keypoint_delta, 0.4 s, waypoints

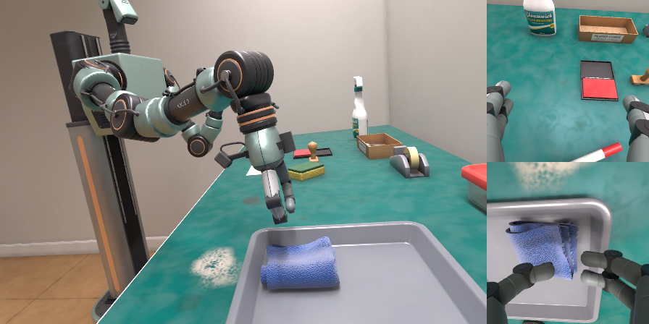R 38 208 474, 15 98 -11, 17 8 98, 26, tips 0 -22 129, 12 21 130, -12 21 131. L 112 100 1326, 73 67 -12, -16 0 -99, 126, tips 0 75 145, 12 -74 147, -12 -74 147. Camera 282, -3 22 97, 99 13 0

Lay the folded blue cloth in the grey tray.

R498503498499499488502502507t500493501i500507501m500507500 L500500499
